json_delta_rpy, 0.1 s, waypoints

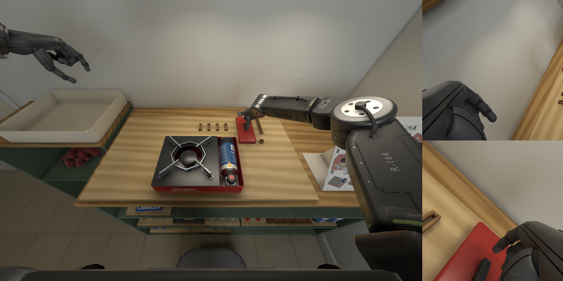R 698 -186 72, 0 0 -100, 100 -3 0, 47, tips 13 -1 105, 13 80 105, 5 37 62, -8 34 56, -18 33 50. L 525 360 405, 26 -16 -95, -81 50 -31, 22, tips 12 -15 105, 13 -63 106, 5 -37 62, -8 -34 55, -18 -33 50. Base. Head 0 48. Camera 133 1 566, 67 0 -74, 0 -100 0

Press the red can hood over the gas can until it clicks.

{"right": {"position": {"x": -0.4, "y": -0.3, "z": -19.7}, "rotation": {"roll": 0.0, "pitch": -0.1, "yaw": 0.0}, "grip": 0.57, "thumb": {"thumb_x": 0.0, "thumb_y": 0.1, "thumb_z": 0.0}, "index": {"index_x": 0.1, "index_y": -0.6, "index_z": -0.2}, "middle": {"middle_x": 0.0, "middle_y": 0.1, "middle_z": -0.8}, "ring": {"ring_x": 0.8, "ring_y": 0.0, "ring_z": 0.0}, "little": {"little_x": -0.2, "little_y": 0.1, "little_z": -1.5}}, "left": {"position": {"x": -0.4, "y": -0.2, "z": -0.3}, "rotation": {"roll": 0.3, "pitch": -0.1, "yaw": -0.1}, "thumb": {"thumb_x": 0.1, "thumb_y": 0.0, "thumb_z": 0.1}, "index": {"index_x": 0.0, "index_y": -0.3, "index_z": 0.0}, "middle": {"middle_x": 0.0, "middle_y": -0.1, "middle_z": 0.2}, "ring": {"ring_x": -0.1, "ring_y": -0.7, "ring_z": -0.8}, "little": {"little_x": 0.3, "little_y": 0.0, "little_z": -0.6}}, "base": {"forward": 0.1, "left": -0.2, "turn_left": 0.0}, "head": {"pan": -0.7, "tilt": 0.0}}
